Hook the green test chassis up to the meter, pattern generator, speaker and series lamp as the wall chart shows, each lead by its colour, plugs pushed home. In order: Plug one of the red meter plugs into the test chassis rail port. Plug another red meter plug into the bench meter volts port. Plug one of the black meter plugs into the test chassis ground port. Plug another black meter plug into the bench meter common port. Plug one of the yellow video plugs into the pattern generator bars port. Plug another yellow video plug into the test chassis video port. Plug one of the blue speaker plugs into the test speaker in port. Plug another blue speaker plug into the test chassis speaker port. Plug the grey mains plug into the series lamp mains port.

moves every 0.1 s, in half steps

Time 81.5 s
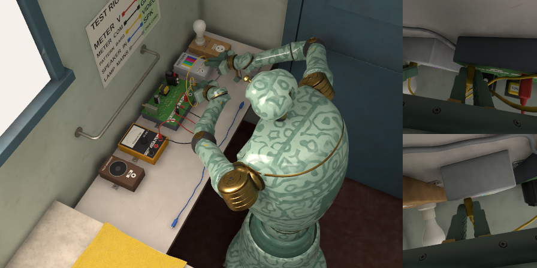C556 R492906625419542541454499411012e601853591 L479909593451551571418500443012e489863487

R500516500496500493500
hold
R500516500497500495500
hold
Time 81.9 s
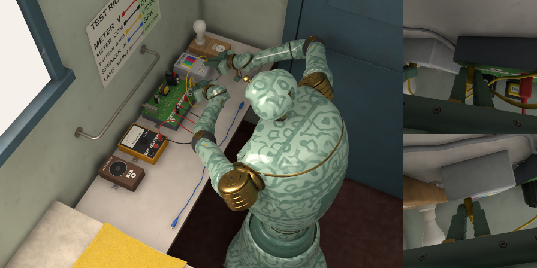C556 R492906625420544541454499411012e600852592 L479909593452553570418500443012e489862487

hold
L501522496489500493500
hold
L501522496494500499500
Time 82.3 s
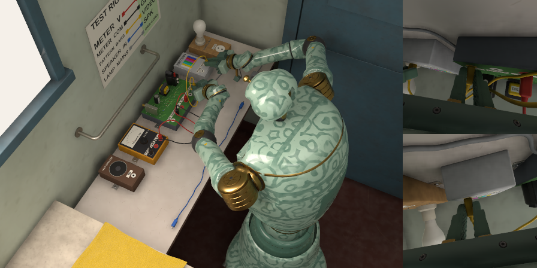C556 R492906625420544541454499411012e600852592 L479909594452554569418499443012e489862487

L501522496501498504500
L501522496507500504500
L501522496511500498500
L499522498505500489500
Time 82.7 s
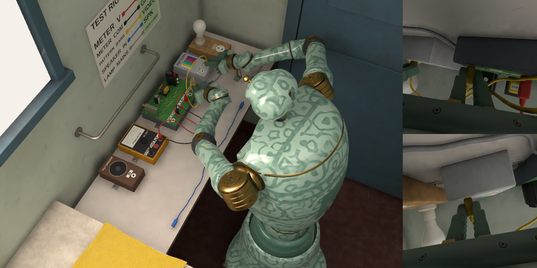C556 R492906625420544541454499411012e600852592 L479909593449546573418500443012e489864486

L500522498494500482500
L500524498489500487500
L500522498488500497500
hold
